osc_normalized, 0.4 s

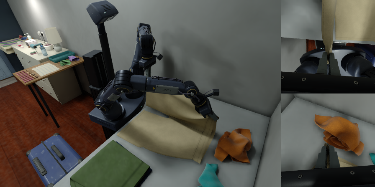R 707 -78 1009, 61 22 -77, 34 -94 0, 5. L 279 10 1122, 0 0 -100, -20 -98 0, 4. Base. Camera 687 -747 1600, -44 69 -58, 87 49 -8

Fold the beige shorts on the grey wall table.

[0.000, 0.000, 0.000, 0.000, 0.000, 0.000, 0.87, 0.000, 0.000, 0.000, 0.000, 0.000, 0.000, 1.00, 0.000, 0.000, 0.000]
